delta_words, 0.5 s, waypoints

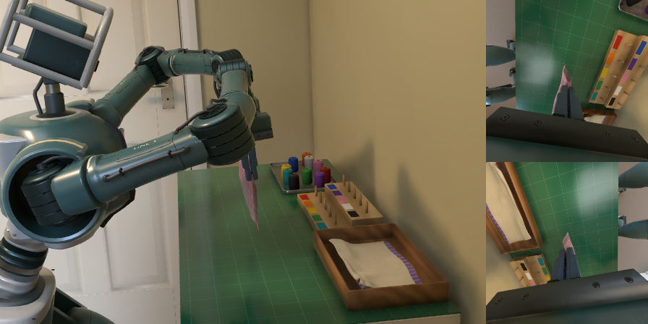R -6 393 1400, 10 99 1, -99 10 -10, 2. L -25 394 1611, 10 99 1, 99 -10 10, 2. Base. Camera 582, -1 25 97, 100 6 0

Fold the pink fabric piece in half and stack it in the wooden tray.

R right 0 tipaway 0 close 2 L away 1 close 2 B500459501
